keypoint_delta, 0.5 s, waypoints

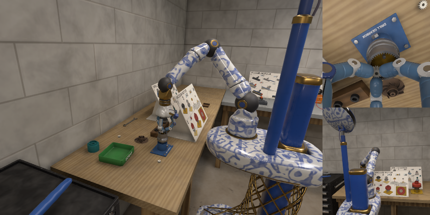R 28 448 922, 0 100 1, -99 1 -13, 11, tips 0 -13 132, 12 7 132, -12 7 132. Base. Camera 1416, 1 32 95, 100 -3 0

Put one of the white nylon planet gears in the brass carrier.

R500503500490500500512500502t500504497i493497495m506497496
